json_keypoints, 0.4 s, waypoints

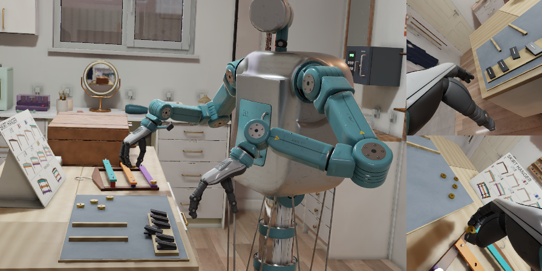R 386 -382 103, 1 0 -100, 100 9 1, 17, tips 15 31 124, 23 62 125, 7 64 126. L 380 291 125, 0 0 -100, -100 0 0, 96, tips 15 12 123, 21 -106 124, 4 -106 125. Base. Camera 983 1526 530, -41 -90 -15, -91 41 5
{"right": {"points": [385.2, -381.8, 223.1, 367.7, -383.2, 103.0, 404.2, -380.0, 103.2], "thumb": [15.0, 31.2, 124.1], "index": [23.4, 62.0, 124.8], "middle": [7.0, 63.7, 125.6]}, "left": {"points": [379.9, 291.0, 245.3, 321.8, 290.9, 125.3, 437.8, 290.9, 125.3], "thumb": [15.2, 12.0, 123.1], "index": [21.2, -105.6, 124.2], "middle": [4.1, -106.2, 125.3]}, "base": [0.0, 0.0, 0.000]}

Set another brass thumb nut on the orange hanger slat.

{"right": {"points": [375.9, -406.6, 204.3, 365.3, -407.8, 84.3, 387.4, -405.9, 84.4], "thumb": [16.1, 39.2, 122.1], "index": [23.4, 59.0, 123.8], "middle": [6.5, 57.5, 123.5]}, "left": {"points": [379.9, 291.2, 245.5, 321.8, 291.2, 125.6, 437.8, 291.2, 125.5]}, "base": [0.1, 0.1, 0.000]}
